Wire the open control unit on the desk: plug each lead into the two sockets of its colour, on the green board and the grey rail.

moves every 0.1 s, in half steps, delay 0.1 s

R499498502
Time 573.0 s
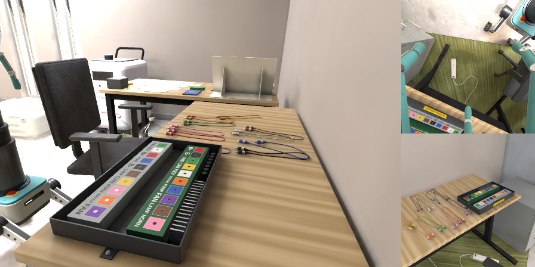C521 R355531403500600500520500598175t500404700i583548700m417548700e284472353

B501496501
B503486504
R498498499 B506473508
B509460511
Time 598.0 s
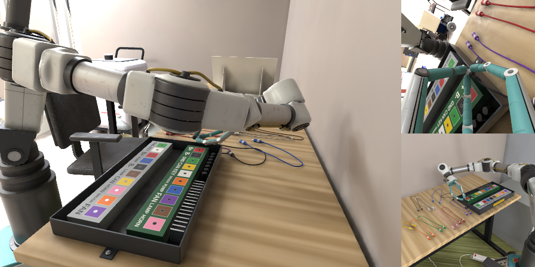C521 R502572428417553520551585487009t500491698i511505699m489505699e494527358

R501518503
R501514503
R501510503
Rt500497501i499502500m502501500
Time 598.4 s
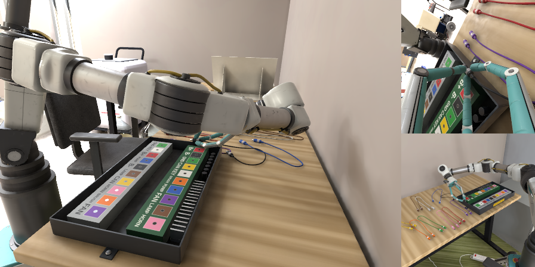C521 R502575428417553520551585487012t500489698i512504699m488504699e493528359

Rm504500500
Rt500498501
Rt500501500i499500500m501501500
Rt500505498i493497498m505498498
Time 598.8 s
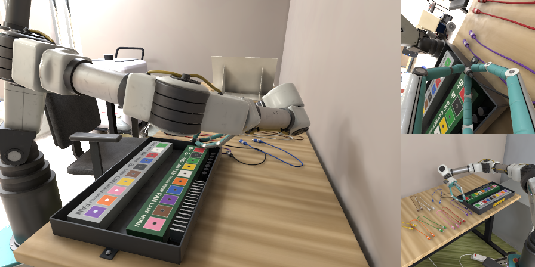C521 R502575428417553520551585487013t500486699i512506699m490505699e494528359

Rt500506498i493496497
Rt500505499i494497498
Rt500503500i496497499m503498499
Rt500503499
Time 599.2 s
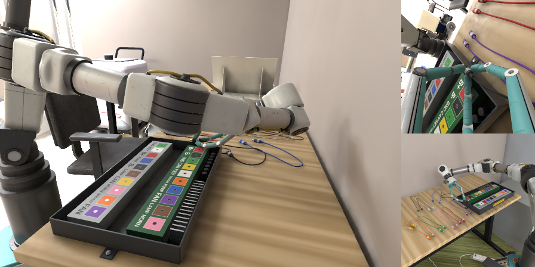C521 R502575428418553520551585487011t500487699i510506699m490505699e493528359

hold
Rt500504499
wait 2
R501494503t500507498i491494497m508495497
R501482503499500497500t500512496i486491494m513492495
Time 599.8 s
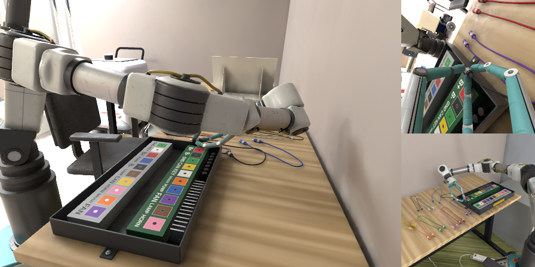C521 R502575428418553520551585487011t500487699i510506699m490505699e493528359

R499458497497500490500m514492494
R496436492495500479500t500511496i486491494
R493416485490500461500
R489410477486500442500
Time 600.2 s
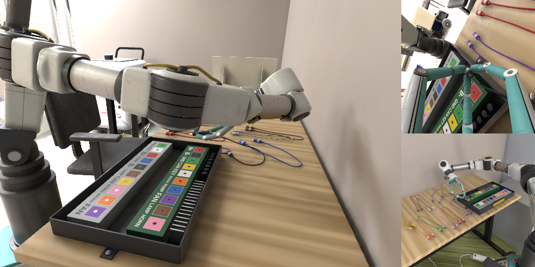C521 R502567427422560519558580485009t500489698i509505699m490504699e493525356

R485422471481500426500e460416414
R481440468477500414500
R479464469475500407500
R477484469475500407500t500511496i485490493m515492494
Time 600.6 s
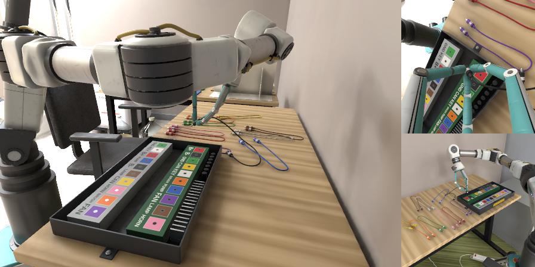C521 R502555421459591510588542478009t500489698i509505699m490504699e488511343

R478502467477500409500
R476514464479500414500
R481528464483498426500t500512495i483489492m517490492
R484542467486498442500t500511496i485490493m515492493
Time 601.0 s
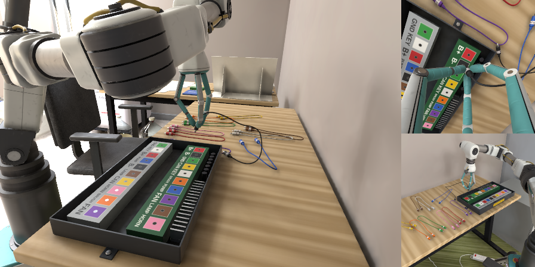C521 R501556413515599496596485475008t500489698i509505699m490504699e481505333

R490552475489500464500t500510497i486491494m514493494
R495554485494500481500
R498544493
R499532497
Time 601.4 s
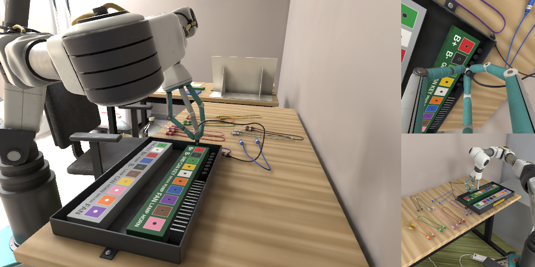C521 R501564408537593490590462477009t500489698i509505699m491504699e477506329

R500518500
hold
hold
hold
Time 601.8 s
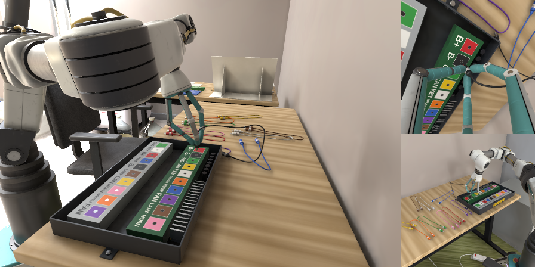C521 R501567408537592490590462477009t500489698i509505699m491504699e476507328

hold
hold
R500514500509496499500
R498524499518492498500
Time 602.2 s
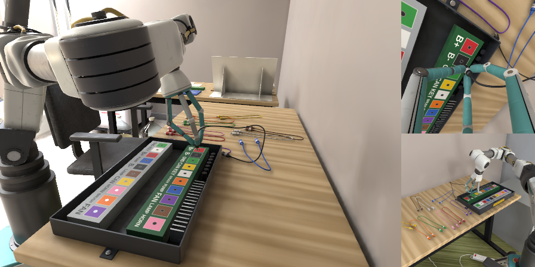C521 R501567408537593491590462477009t500489698i509505699m491504699e476507328

R497528497517492500500
R498522499
R502518501
R504512501500500500500
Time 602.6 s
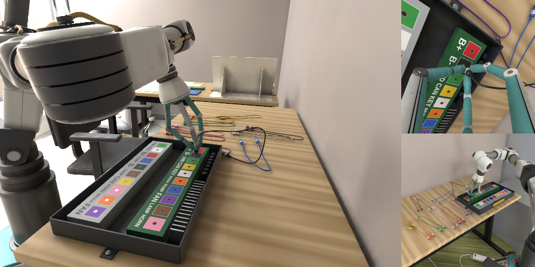C521 R500571408537593500590464478009t500489698i509505699m491504699e470509321

R503508503
R502506507t500512496i484489492m516491493
R499506508t500513495i482488491m518490492
R494506504t500515494i479487490m520488491
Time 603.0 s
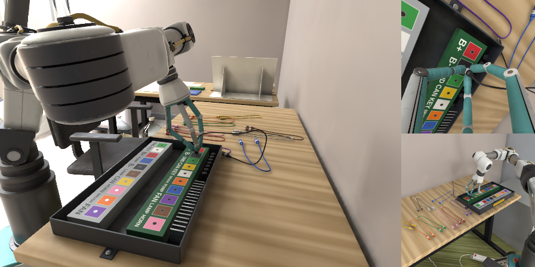C521 R500572408537593500590464478008t500489698i510505699m491504698e470510321

R496506501
R499506497
R503506497t500514495
R506506500
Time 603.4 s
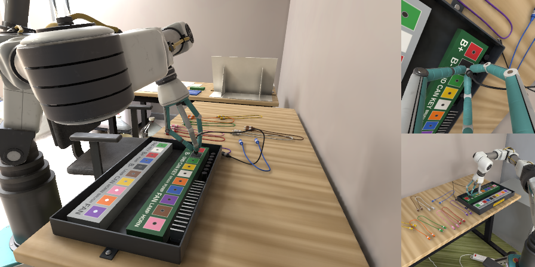C521 R500572408538593500590463478008t500490698i510505699m491504698e470510321

R506508502
R501510504
hold
hold
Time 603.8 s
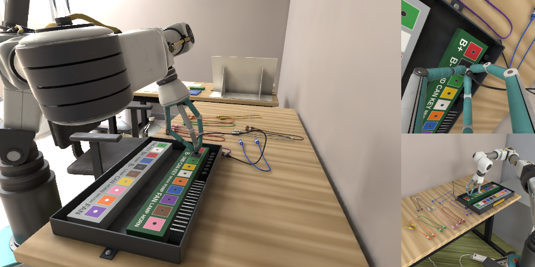C521 R500572408538593500590463478008t500490698i509505699m491504698e469510320

hold
R501510503
R499510502
R502510501
R504512501
R503512503t500513495i478487489
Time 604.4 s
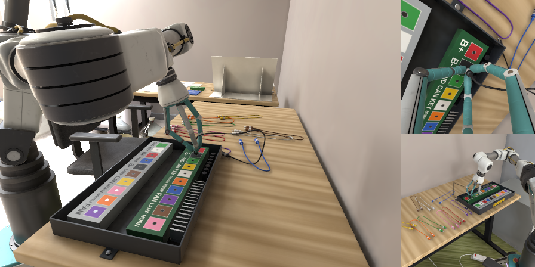C521 R500573408538593500590463478007t500490698i510505699m491504698e470510320

R502514505
R501516504
R499518502
R499516502
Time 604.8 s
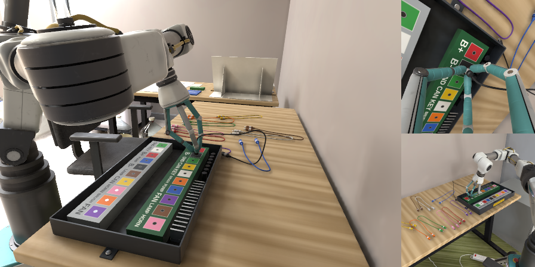C521 R500573408538593500590463478007t500490698i509505699m491504698e470510321

hold
hold
hold
hold
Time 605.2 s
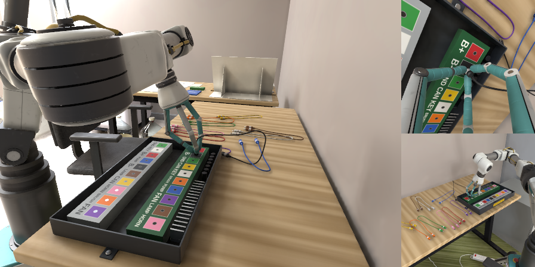C521 R500574408538592500590463478007t500491697i509505699m491505698e470510321

R501516503
R501518503
Rt500511497i477488490
Rt500508498i483491493m515490494
R501506503t500502499i494497498m505496498
R503498503t500499500i501500500m500499500
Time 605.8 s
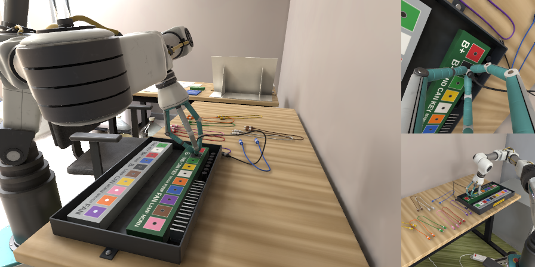C521 R500574408538592500590463478007t500492697i509506699m490505698e470510321

R503496503t500498500i501500500m499500500
R501494503t500498500i501500500m499501500
R501488503t500498500i501501500m499501500
R501478503
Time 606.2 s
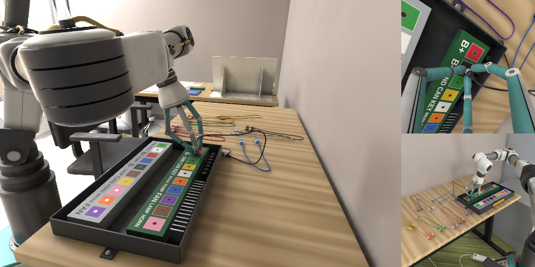C521 R500574408537593500590464478012t500489697i511506699m488506699e470510321

R505460504501502503500
R511442504506506506500t500499501i502501500m498501500
R525430507516512516500t500497501m498502500
R540434508525518526500t500496501i502501500
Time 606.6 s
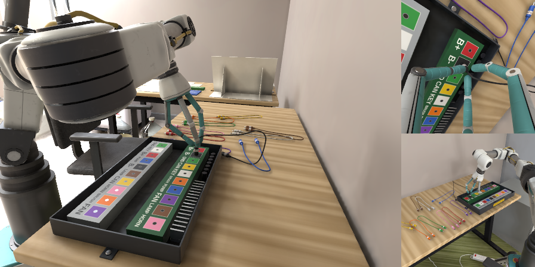C521 R501567408536593501591465476015t500488697i512507699m487507699e470509321

R561458508535526540500t500497501
R577484510544536551500t500498501i501501500m499501500e479502480
R589510512548542563500t500499501
R595526512546544569500
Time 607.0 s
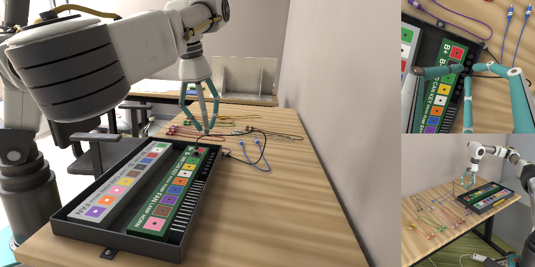C521 R508558410515597516590493458020t500483699i514508699m486508699e468508319

R595540512543542572500
R591548513536540572500
R583552512530536566500
R568552511523528557500
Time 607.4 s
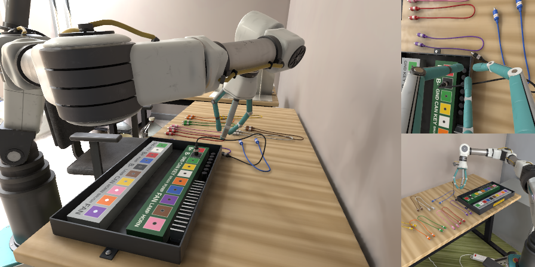C521 R523563414480588542568544441022t500483699i515509699m485509699e474512324

R548546508515520541500
R530534506508512526500
R513522505
hold
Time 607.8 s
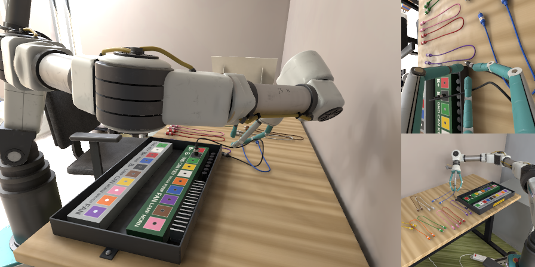C521 R531570416463574556543567439022t500483699i515509699m485509699e481517333

R501504503
hold
R501502503500500500500
hold
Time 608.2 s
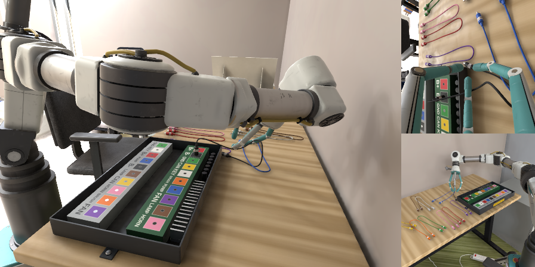C521 R532571416462573556541568439022t500483699i515509699m485509699e481518334

R498508506
R492514510500498500500
R486524516500496500500
R481534523500494500500
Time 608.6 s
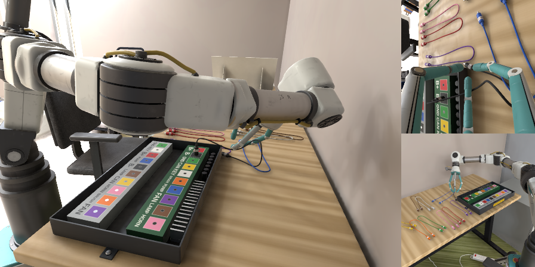C521 R531572417462573556542568440022t500483699i515509699m485509699e481518334

R478542526500492500500
R478544526
R481540523502496501500
R485534518
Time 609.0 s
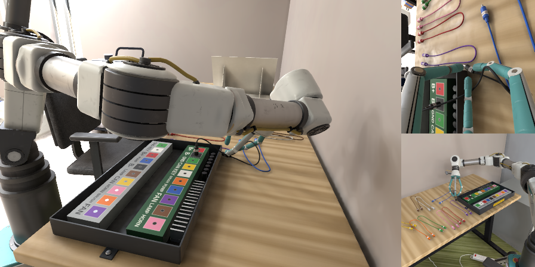C521 R527579421459573555544568441022t500483699i515509699m485509699e482520335

R494526513500498500500
R497518508
R498514506m500500501
R499512504t500502500i498499500m502500500
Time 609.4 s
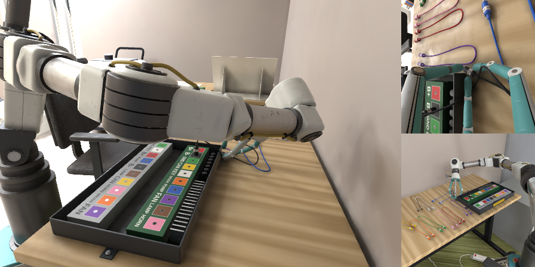C521 R525582423459573554545568442021t500483699i515509699m485508699e482522335

R501512503t500505500i496498500m504498500
R501510503m505498500
Rt500504500i496498500
Rt500502499i497499499m503500499
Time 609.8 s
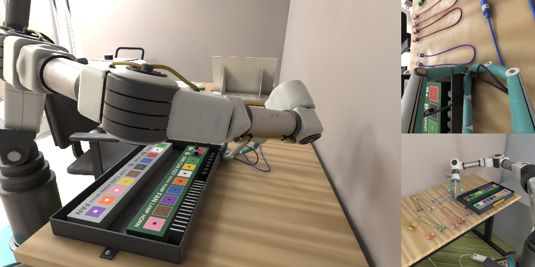C521 R525584423459573555545568442013t500488699i512506699m488505699e482522335

R501500503t500505498i492497498m507498498e494490492
R501494503m508498498
R501486503t500504499
R501482503
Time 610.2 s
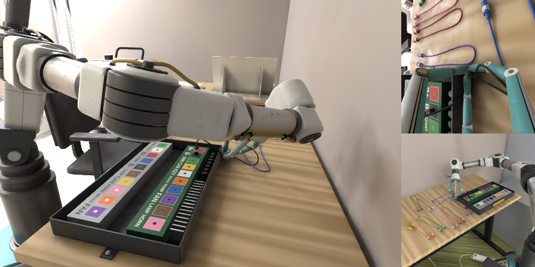C521 R525583423459573555545568442009t500491698i511505699m489505699e482521335

R503468503t500502500
R502454505499498502500
R494442506499490502500t500502500
R480440510501478504500
